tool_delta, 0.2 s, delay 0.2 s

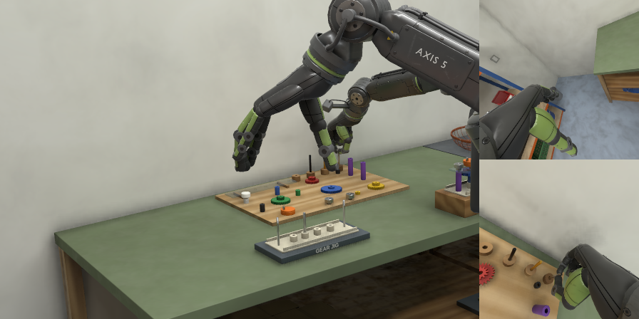R 249 609 2215, 0 100 1, -43 -1 90, 0, tips 18 35 106, 19 52 108, 7 44 71, -10 40 63, -21 39 57. L 49 292 1043, 0 100 0, 94 0 -34, 96, tips 15 12 123, 21 -106 124, 4 -106 125, -13 -107 122, -28 -104 102. Base. Camera 1517, -2 26 96, 100 6 0

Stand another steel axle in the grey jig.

R521483438500500497500t500502499i500497499m500500498r500500499l500501498 L500500500500500500500 B500500500
